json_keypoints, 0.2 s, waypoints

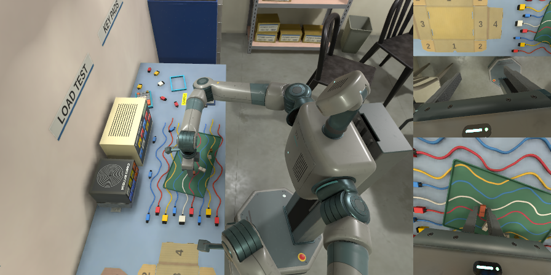R 541 -118 22, 0 0 -100, -20 -98 0, 26. L 430 337 273, 0 0 -100, 0 -100 0, 128. Base. Camera 512 476 1119, -5 -58 -81, -100 10 -1
{"right": {"points": [541.0, -118.5, 141.5, 545.6, -95.8, 21.6, 536.4, -140.9, 21.5]}, "left": {"points": [429.8, 337.0, 392.7, 429.7, 263.0, 272.7, 429.5, 411.0, 272.7]}, "base": [0.0, 0.0, 0.000]}

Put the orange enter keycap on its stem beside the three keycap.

{"right": {"points": [541.0, -118.7, 140.8, 544.4, -102.4, 20.9, 537.7, -134.7, 20.8]}, "left": {"points": [429.8, 337.1, 392.6, 429.7, 263.2, 272.6, 429.5, 411.2, 272.7]}}
